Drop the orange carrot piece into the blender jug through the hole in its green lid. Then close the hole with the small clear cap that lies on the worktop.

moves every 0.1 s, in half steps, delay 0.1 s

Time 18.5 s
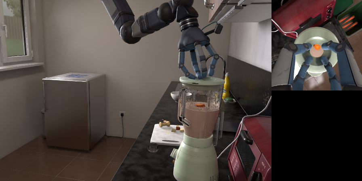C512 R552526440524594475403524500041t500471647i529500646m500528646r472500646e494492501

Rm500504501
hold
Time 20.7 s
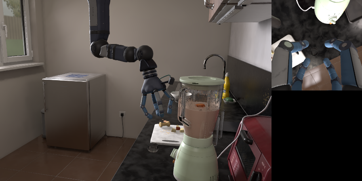C512 R523578486526594479404524489062t500461647i539500646m500539647r461500647e456509541

R483592531500494500500
R480590529500494500500
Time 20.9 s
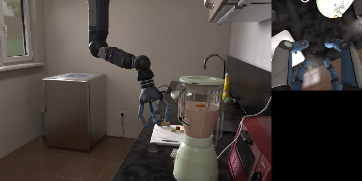C512 R521588490526594480404523486062t500461647i539500646m500539647r461500647e455509542

R484576525500496500500
R489556518500498502500
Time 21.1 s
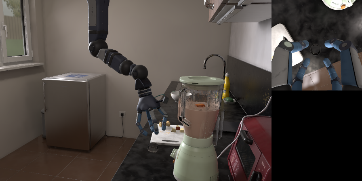C512 R519597493526594480404523485062t500461647i539500646m500539647r461500647e455509542

R494532511
R497512505500498500500
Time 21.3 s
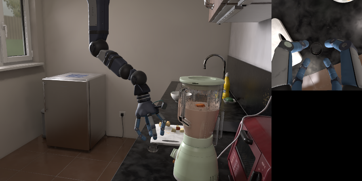C512 R518601494525595480404522485062t500461647i539500646m500539647r461500647e455509541

hold
hold
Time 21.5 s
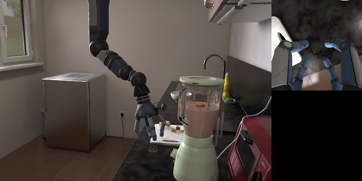C512 R518601494526595480404523484062t500461647i539500646m500539647r461500647e455509541

R500506500505500503500
R502512500508500509500
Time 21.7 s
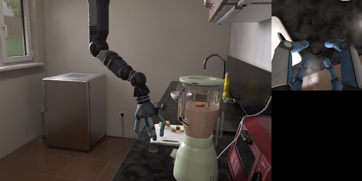C512 R518602494525595482404522484062t500461647i539500646m500539647r461500647e456509541

R506518497510500515500
R506524497515500518500
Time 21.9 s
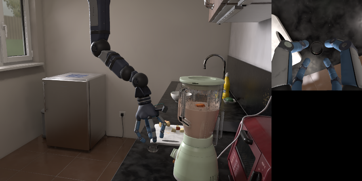C512 R518604494520597485403517485062t500461647i539500646m500539647r461500647e460509538

R505526495515500520500
R504526497516500522500
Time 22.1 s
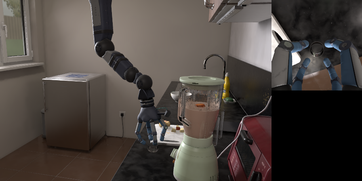C512 R519607494512599491402511486062t500461647i539500646m500539647r461500647e466509533

R504522499513500518500
R504516497510500513500
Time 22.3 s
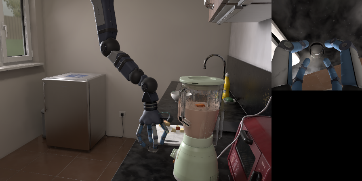C512 R519610494505600496401505486062t500461647i539500646m500539647r461500647e472508528

R500512500508500509500
R502506498505500507500
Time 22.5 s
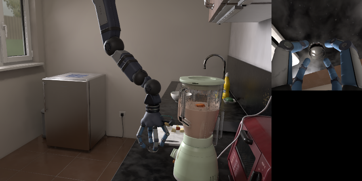C512 R519611494502600499401502486062t500461647i539500646m500539647r461500647e476507526

hold
hold
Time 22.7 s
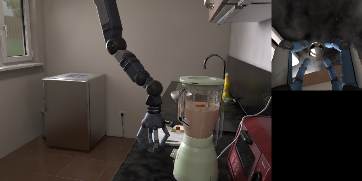C512 R519611493500600500401500486062t500461647i539500646m500539647r461500647e478506524

R498502500
hold
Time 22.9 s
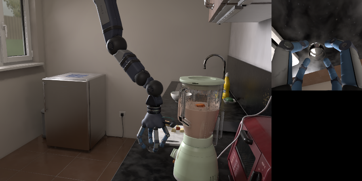C512 R519612494500600500401500486062t500461647i539500646m500539647r461500647e478506524

R500500500
Rt500502500i499500500m500498500r502500500
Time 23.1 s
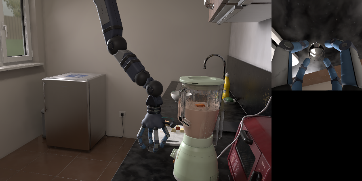C512 R519612494500600500401500486062t500461647i539500646m500539647r461500647e478506524

Rt500505500i495500500m500494500r505500500
Rt500506500r505500500
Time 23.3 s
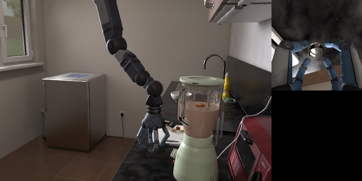C512 R519612494500600500401500486058t500463647i538500646m500537647r463500647e478506524

Rt500505500i495500500m500494500r505500500
Rt500505500i495500500m500494500r505500500
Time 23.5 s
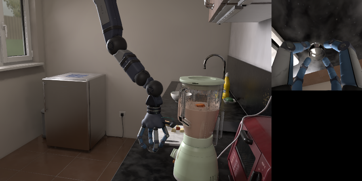C512 R519612494500600500401500486051t500467647i534500646m500534647r466500647e478506524

Rt500505500i495500500m500494500r505500500
Rt500505500i495500500m500494500r505500500
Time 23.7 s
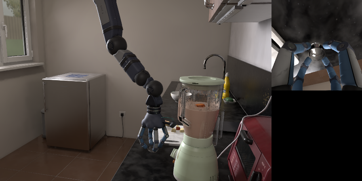C512 R519612494500600500401500486044t500470647i531500646m500530647r469500647e478506524

Rt500505500i495500500m500494500r505500500
Rt500500499i500501500m500499500r505500500
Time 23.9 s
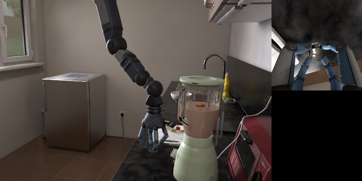C512 R519612494500600500401500486041t500472647i530500647m500529648r471500647e478506524

Rt500504498i495500498m500494497r505500498
Rt500509496i488500495m500486494r511500495
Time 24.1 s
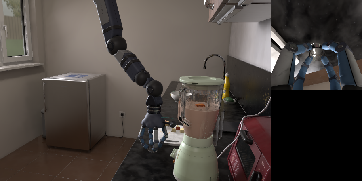C512 R519612494500600500401500486041t500471647i530500647m500529647r472500647e478506524

Rt500514494i481500492m500480491r517500492
Rt500514494i481500492m500480491r518500492
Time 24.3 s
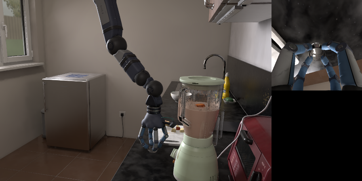C512 R519612494500600500401500486039t500473646i529500646m500528646r473500646e478506524

hold
hold
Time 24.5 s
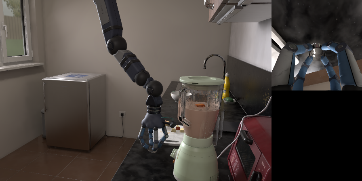C512 R519612494500600500401500486039t500473646i529500646m500528646r473500646e478506524

R500482500497500494500
R500462500492500489500
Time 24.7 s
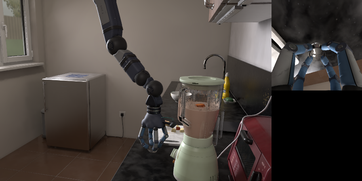C512 R520610493502600499401502486039t500473646i529500646m500527646r473500646e476507526

R494438503487500484500
R500416498482500479500
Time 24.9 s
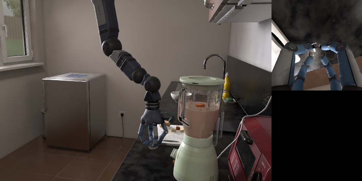C512 R519601493510599493401509486039t500473646i529500646m500527646r473500646e467509532

R501404494482502479500
R508400487487502482500
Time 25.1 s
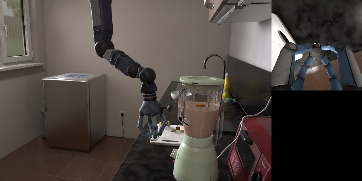C512 R520590492518598487402516486039t500473646i529500646m500527646r473500646e459509538

R511400480490504485500
R516402473492506489500
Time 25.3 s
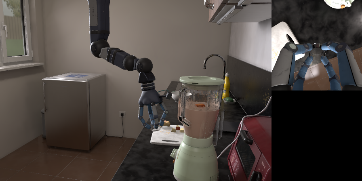C512 R521582490521596484403519486039t500473646i529500646m500527646r473500646e456509541

R519404469495506495500
R521404466497506496500
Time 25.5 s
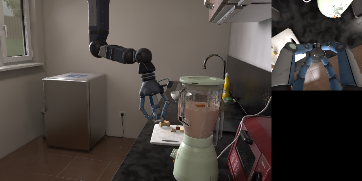C512 R524568486524595481403522489039t500473646i529500646m500527646r473500646e456509541

R521404466497506496500
R521406464500506498500
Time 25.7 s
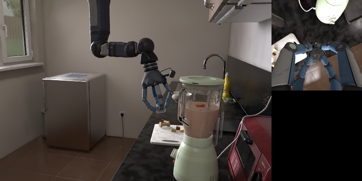C512 R525560483525595480403523490039t500473646i529500646m500527646r473500646e459509539

R521406464500506498500
R521406464497506496500
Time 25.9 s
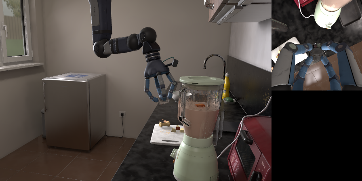C512 R528550480525594479403524492039t500473646i529500646m501527646r473500646e463509535

R521406464497506496500
R523406464497506496500
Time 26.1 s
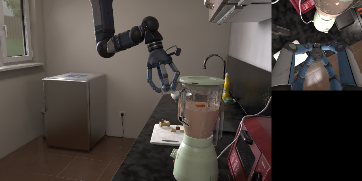C512 R530539476526594477404526494039t500473646i529500646m501527646r473500646e468508530

R526410459495506493500
R529416455492506491500i482499493m499480492r517501493
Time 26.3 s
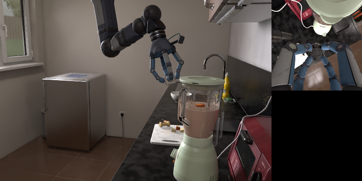C512 R533529471528592475404528496039t500473646i529500646m501527646r473500646e473507525

R534426444493506493500
R542440433495504497500
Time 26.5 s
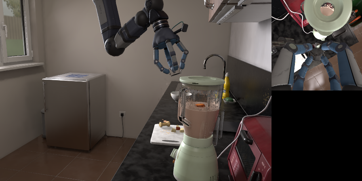C512 R538519463531591471405531497039t500473646i529500646m500527646r473500646e479505519

R548460423498502500500
R551480417503502506500
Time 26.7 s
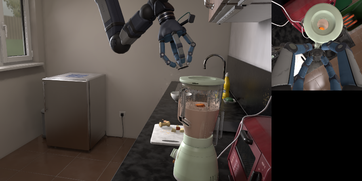C512 R542516457530591471405531498039t500473646i529500646m500527646r473500646e486501512

R553500415508502509500
R550516419510500513500
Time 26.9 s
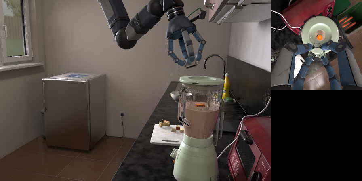C512 R548515447527593473404528500039t500473646i529500646m500527646r473500646e492495504

R534538446515500518500
R518550475519500519500
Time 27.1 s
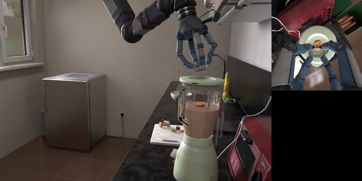C512 R552521440518596481402519501039t500473646i529500646m500527646r473500646e497488498

R507536491522500521500
R503514495522500521500
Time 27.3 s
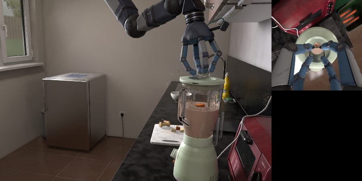C512 R552524440512598487401512502039t500473646i529500646m500527646r473500646e501483494

R502502498517500518500
R500500502514500512500
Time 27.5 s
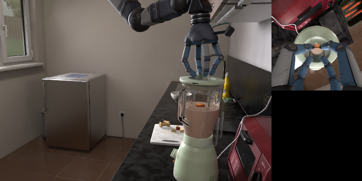C512 R552524440504600496400504503039t500473646i529500646m500527646r473500646e504478490

R500498502509500509500
R500498500507500507500
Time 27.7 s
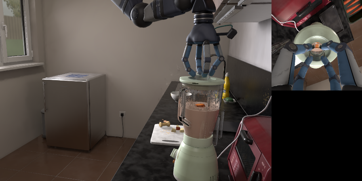C512 R552524440501600499400501503039t500473646i529500646m500527646r473500646e506475489

R500500500
hold
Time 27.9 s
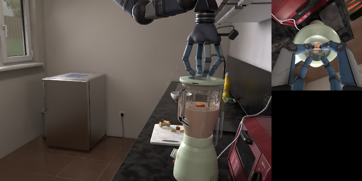C512 R552524440500600500400500503039t500473646i529500646m500527646r473500646e507473488

hold
hold
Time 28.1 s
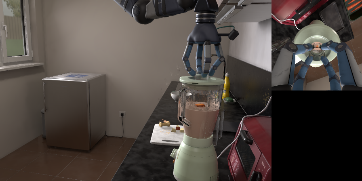C512 R552524440500600500400500503039t500473646i529500646m500527646r473500646e507473488

R500504500
R498506502
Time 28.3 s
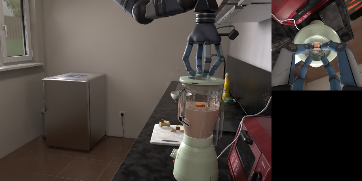C512 R552524440500600500400500503039t500473646i529500646m500527646r473500646e507473488

R498508502
R500508500
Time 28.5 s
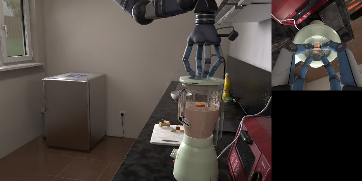C512 R552525440500600500400500503039t500473646i529500646m500527646r473500646e507474488

R502508500
R504504497
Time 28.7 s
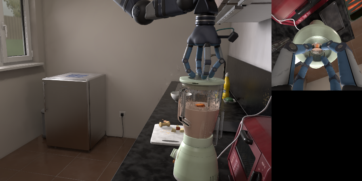C512 R552526440500600500400500503039t500473646i529500646m501527646r473500646e507473488

R502502500
R498502500
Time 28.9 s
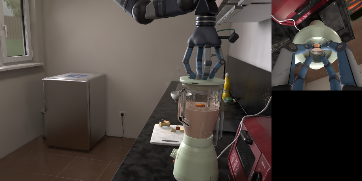C512 R553526440500600500400500503039t500473646i529500646m501527646r473500646e507473488

hold
hold
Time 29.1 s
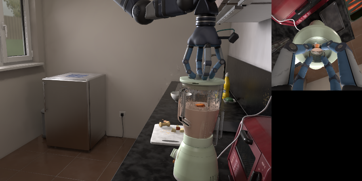C512 R552526440500600500400500503039t500473646i529500646m501527646r473500646e507473488

hold
R500506500
